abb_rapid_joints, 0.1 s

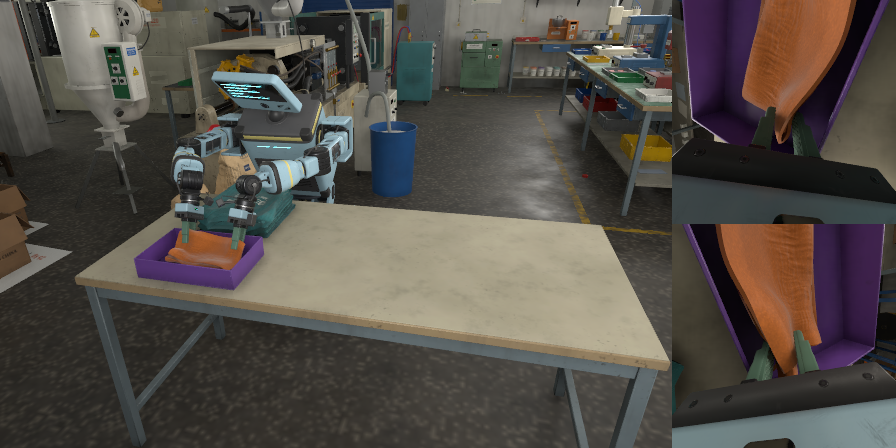R joints 128 10 -99 48 83 -61 -49, 777 -100 55, 49 8 -87, 87 0 49, 27. L joints 125 7 -94 44 80 -62 -51, 780 84 53, 48 -9 -87, -87 0 -49, 24. Torso joints 301. Base. Camera 2047 796 788, -87 -25 -43, -26 96 -3
T_ROB_R: MoveAbsJ [127.7,9.7,-99.4,47.8,82.9,-60.6,-48.7], vmax, fine, tool0;
T_ROB_R: g_MoveTo 27.1;
T_ROB_L: MoveAbsJ [125.4,6.9,-94.3,43.8,79.8,-62.2,-51.0], vmax, fine, tool0;
T_ROB_L: g_MoveTo 24.0;
Set_torso [300.9];
Set_base [0.0,0.0,0.0];

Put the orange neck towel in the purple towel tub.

T_ROB_R: MoveAbsJ [128.1,9.9,-99.2,48.1,83.3,-61.5,-48.8], vmax, fine, tool0;
T_ROB_R: g_MoveTo 27.0;
T_ROB_L: MoveAbsJ [125.9,7.6,-94.3,45.4,79.6,-62.8,-50.2], vmax, fine, tool0;
Set_base [-0.1,0.1,0.0];
